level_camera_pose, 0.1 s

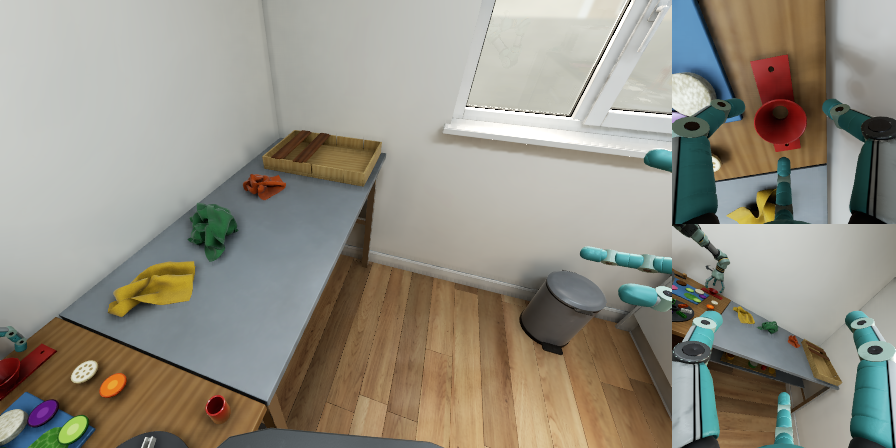R 314 205 230, -86 7 50, 50 -10 86, 142, tips 0 -82 147, 71 41 147, -71 41 147. L -721 604 263, -4 100 1, -100 -4 -1, 98, tips 0 56 147, 49 -29 147, -49 -28 146. Base. Camera 668, 0 63 77, 100 0 0
R579551307414507550550490586142t500500500i500500500m500500500 L320651316496600501400496499098t500500500i500500500m500500500 B500500500

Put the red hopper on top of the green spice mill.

R579551308414507550550490586142 L321657317496600501400496499087t500495500i496503500m505503500
